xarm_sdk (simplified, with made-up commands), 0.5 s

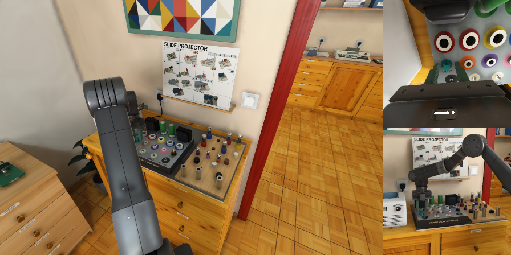R 731 -53 84, 0 0 -100, -76 -65 0, 40. Base. Camera -85 -33 689, 75 -31 -58, -38 -92 0
arm.set_servo_cartesian([730.7, -52.6, 84.1, -180.0, -0.3, -49.6])
arm.set_gripper_position(312)
base.move(0.0, 0.0, 0.0)

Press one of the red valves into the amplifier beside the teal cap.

arm.set_servo_cartesian([698.7, -129.7, 138.4, -179.9, -0.3, -49.6])
